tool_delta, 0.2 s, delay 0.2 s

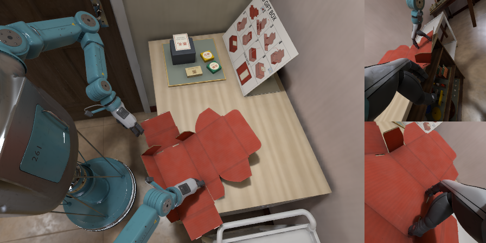R 22 868 136, 2 100 1, 88 -2 47, 96, tips 16 -8 123, 21 104 125, 5 108 126. L -210 830 376, 5 100 -3, -84 5 54, 48, tips 15 -16 124, 21 -78 126, 4 -78 125. Base. Camera 1704, 0 89 45, 100 -1 0

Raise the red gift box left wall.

R502495504501500517499t500501500i500502500m500495500 L460486501500500500500t500500500i500500500m500500500 B500500500
